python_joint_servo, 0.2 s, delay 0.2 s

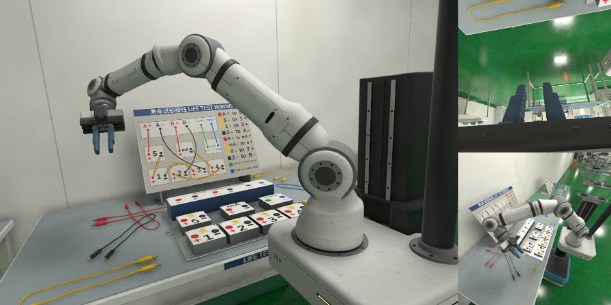R joints 49 42 62 32 107 47, 509 -349 320, 7 70 -71, -100 10 -1, 23. Torso joints 512. Base. Camera 478 440 421, -38 -91 -19, -91 40 -7
arm.servo_j([0.862, 0.738, 1.080, 0.561, 1.869, 0.820])
arm.gripper.move(0.023)
torso.move(0.512)
base.move(0.000, 0.000, 0.000)

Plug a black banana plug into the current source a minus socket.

arm.servo_j([0.938, 0.837, 1.242, 0.758, 1.625, 0.856])
